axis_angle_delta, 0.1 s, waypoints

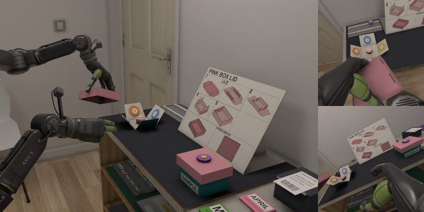R 398 15 941, 42 77 -48, 88 -48 0, 83, tips 15 -2 124, 23 96 125, 6 96 125, -10 40 66, -21 39 59. L 495 283 977, -29 -41 -86, -90 -18 39, 96, tips 15 16 122, 22 -111 122, 4 -109 124, -13 -110 120, -27 -101 104. Base. Camera 118 -986 1362, 43 84 -32, 89 -46 0

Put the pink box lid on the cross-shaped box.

right position: 0.0 -0.1 0.0; gripper: 8.3; thumb: 0.0 0.0 0.0; index: 0.0 0.0 0.0; middle: 0.0 -0.1 0.0; ring: 0.0 0.0 0.0; little: 0.0 0.0 0.0
left position: 0.0 -0.1 0.0; rotation: 0.22 -0.74 -0.64 0.5; gripper: 9.5; thumb: 0.1 -1.0 0.3; index: -0.1 0.6 0.3; middle: 0.0 0.2 0.0; ring: 0.0 0.0 0.0; little: 0.0 -0.1 -0.1
base: 0.0 0.0 0.0
